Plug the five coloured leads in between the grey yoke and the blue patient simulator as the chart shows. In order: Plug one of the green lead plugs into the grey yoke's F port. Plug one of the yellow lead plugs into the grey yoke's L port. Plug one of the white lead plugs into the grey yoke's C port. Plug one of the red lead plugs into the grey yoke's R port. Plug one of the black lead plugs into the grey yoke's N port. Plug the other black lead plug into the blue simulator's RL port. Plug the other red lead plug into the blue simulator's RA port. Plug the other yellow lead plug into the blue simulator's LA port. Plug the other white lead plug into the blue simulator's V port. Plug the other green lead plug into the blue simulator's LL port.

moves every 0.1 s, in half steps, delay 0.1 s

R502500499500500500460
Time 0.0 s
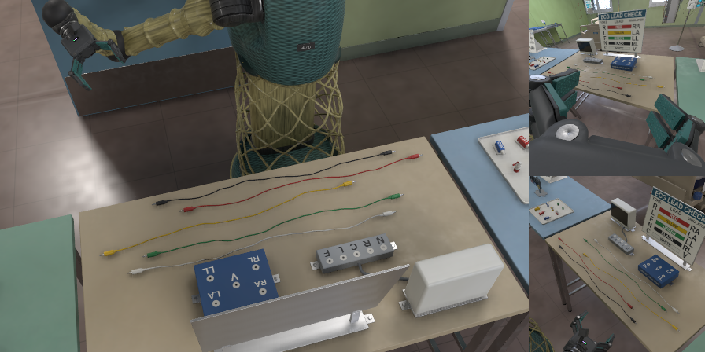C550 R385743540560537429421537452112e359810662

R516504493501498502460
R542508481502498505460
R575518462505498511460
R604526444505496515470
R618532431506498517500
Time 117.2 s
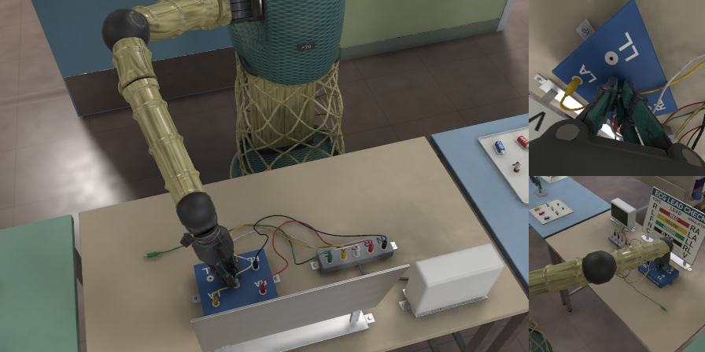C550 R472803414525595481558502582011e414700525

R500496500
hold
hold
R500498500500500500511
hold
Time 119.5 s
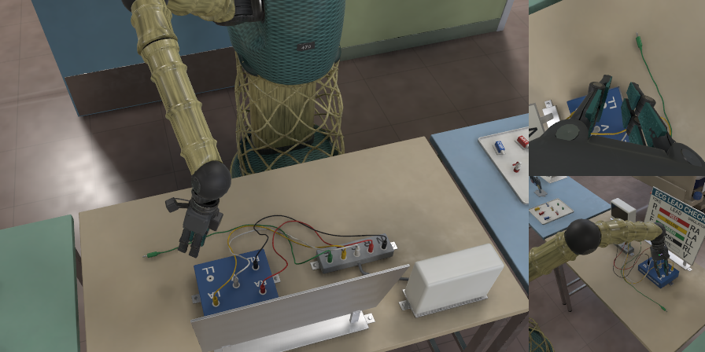C550 R449785428466593491527519595033e431675532

R454504525509482549500
R454508525509482549500
R456514524509480549500
R454518525508480547500e570498486
R455524522508480547500e570508479
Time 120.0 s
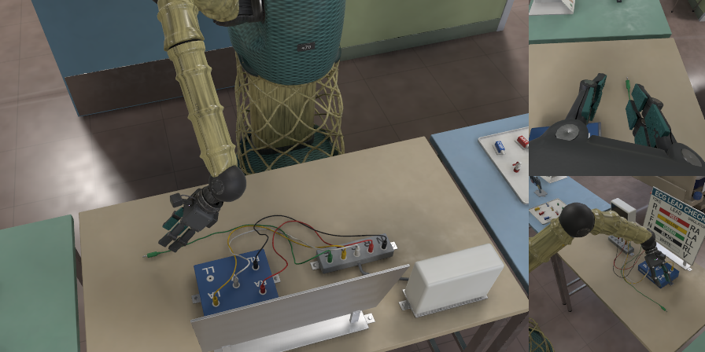C550 R435787435428569488498516599045e451670530

R455532522509480549500e575522472
R461544520509482549500e579538466
R464552517507482545500
R472560511507486534500
R481564506504490523500
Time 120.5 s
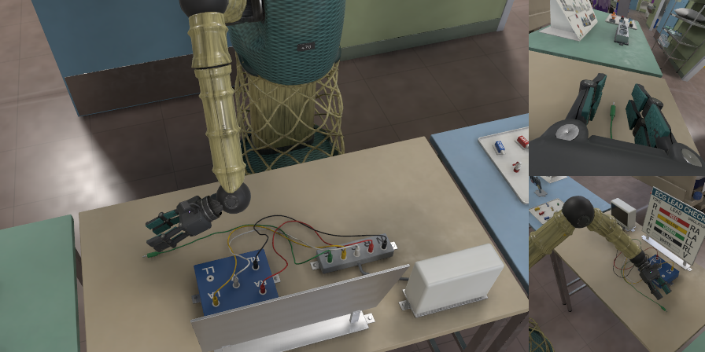C550 R424797440409536477477503597045e469680521

R490554502501496513500e522550470
R496538502
R499520503
R501508502
hold
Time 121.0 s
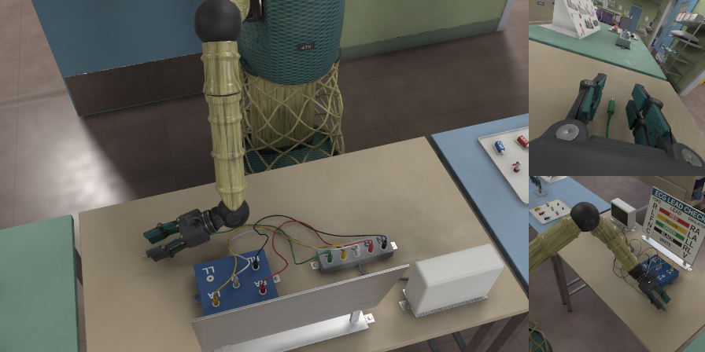C550 R422808441408529475474500597045e472688517

hold
hold
R500502500500500500486
R502506499
R501508497500500500477
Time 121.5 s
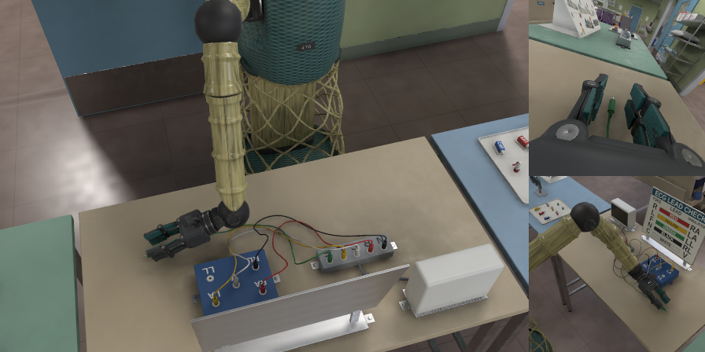C550 R422809440408529475474500597031e472689516

R501510497
R500510500
R501510502
R500508500
R500510500
